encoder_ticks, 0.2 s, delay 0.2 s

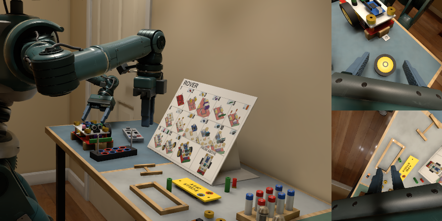R joints 106 102 -94 128 -85 102 72, 281 -424 216, 0 -1 -100, 71 71 0, 21. L joints 72 53 -98 69 -53 95 51, 390 301 50, -57 -49 -66, -65 76 -1, 82. Torso joints 400. Base. Camera -215 -1394 471, 48 85 -20, 87 -48 5
3258,3204,980,3500,1076,3204,2863,21,2869,2654,938,2836,1450,3131,2626,82,400,0,0,2048

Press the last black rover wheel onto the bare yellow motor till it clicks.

3258,3204,980,3500,1076,3204,2863,21,2842,2637,935,2809,1444,3113,2602,82,400,0,0,2048
